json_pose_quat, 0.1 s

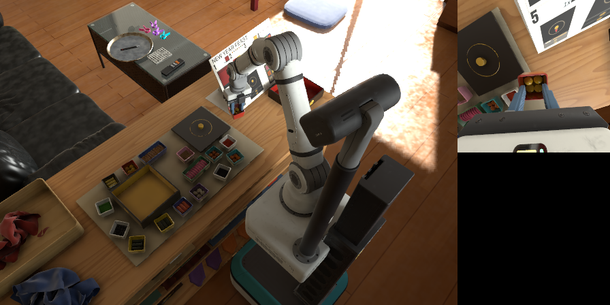R 537 -145 135, 0 1 -100, -31 -95 -1, 34. Base. Camera -212 643 1308, 42 -41 -81, -70 -71 0
{"arm": {"position": [0.537, -0.145, 0.135], "rotation": [0.003, -0.988, 0.157, -0.001], "gripper": 0.034}, "base": [0.000, 0.000, 0.000]}

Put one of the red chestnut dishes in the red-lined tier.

{"arm": {"position": [0.536, -0.204, 0.135], "rotation": [-0.003, -0.992, 0.125, -0.002], "gripper": 0.038}}
